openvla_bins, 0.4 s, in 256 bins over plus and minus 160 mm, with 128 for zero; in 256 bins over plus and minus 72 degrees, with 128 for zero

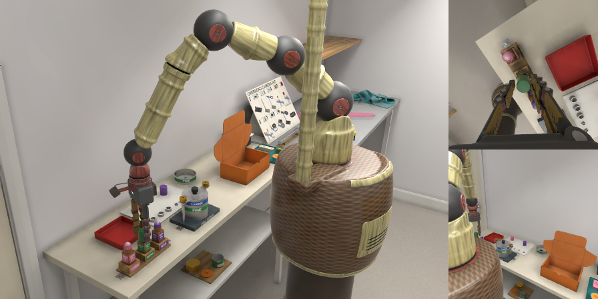R -258 263 1412, -1 92 40, -52 -35 78, 40. Base. Camera 913, 1 -92 -40

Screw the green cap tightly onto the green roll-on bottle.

128 128 128 129 58 98 77 128 128 128
